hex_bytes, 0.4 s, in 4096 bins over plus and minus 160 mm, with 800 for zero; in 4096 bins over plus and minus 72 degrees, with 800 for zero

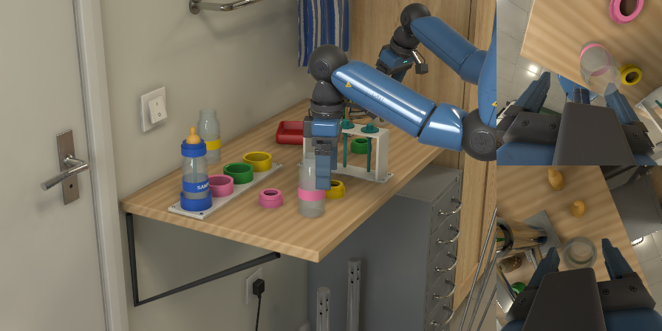R 344 636 2120, -29 91 31, 73 0 68, 74. L 142 629 1526, 0 100 0, 21 0 98, 94. Base. Camera 731, -1 37 93, 100 2 0

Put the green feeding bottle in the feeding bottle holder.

8047FD873800800800726800800800800800800000800800800
